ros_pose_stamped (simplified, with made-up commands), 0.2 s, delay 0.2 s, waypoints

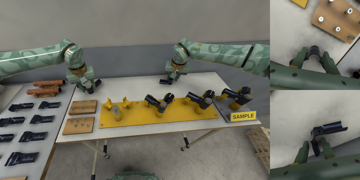R 621 -224 25, 20 -10 -97, 25 97 -5, 34. L 529 246 37, 1 0 -100, -34 94 0, 46. Base. Head 0 50. Camera 171 0 452, 64 0 -77, 0 -100 0
right_pose: {position: {x: 0.6207, y: -0.2236, z: 0.0248}, orientation: {x: 0.121, y: 0.986, z: -0.038, w: 0.107}}
right_gripper: {position: 0.0343}
left_pose: {position: {x: 0.5288, y: 0.2455, z: 0.0374}, orientation: {x: -0.171, y: 0.985, z: 0.002, w: 0.004}}
left_gripper: {position: 0.0459}
base: {forward: 0.0000, left: 0.0000, turn_left: 0.000}
head: {pan: 0.001, tilt: 0.872}

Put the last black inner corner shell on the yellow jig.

right_pose: {position: {x: 0.6211, y: -0.2236, z: 0.0166}, orientation: {x: 0.125, y: 0.986, z: -0.038, w: 0.102}}
left_pose: {position: {x: 0.5290, y: 0.2452, z: 0.0369}, orientation: {x: -0.177, y: 0.984, z: 0.002, w: 0.001}}
base: {forward: 0.0000, left: -0.0002, turn_left: 0.000}
